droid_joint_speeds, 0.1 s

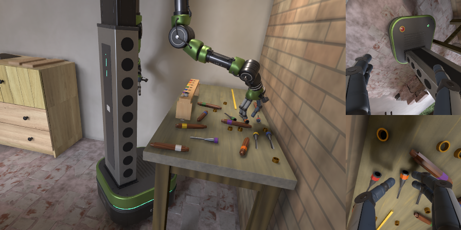R joints 60 -1 79 39 -56 119, 340 -533 808, 4 7 -100, -97 23 -2, 35, tips 0 -27 146, 12 25 146, -12 25 147. L joints 61 -3 48 11 -106 17, 139 286 688, -20 -33 -92, -16 -92 36, 126, tips 0 75 145, 12 -74 147, -12 -74 147. Torso joints 771. Base. Camera -539 -1061 1181, 56 73 -39, 81 -58 8

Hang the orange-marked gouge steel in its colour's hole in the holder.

[0.00, 0.07, -0.28, 0.10, 0.16, -0.16, 0.72, 0.000, 0.000, 0.000, 0.000, 0.000, 0.000, 0.000, 0.000, 0.000, 0.00, 0.00, 0.00, 0.00, 0.00, 0.00, 0.00, 0.000, 0.000, 0.000, 0.000, 0.000, 0.000, 0.000, 0.000, 0.000, 0.000, 0.000, 0.000, 0.00]
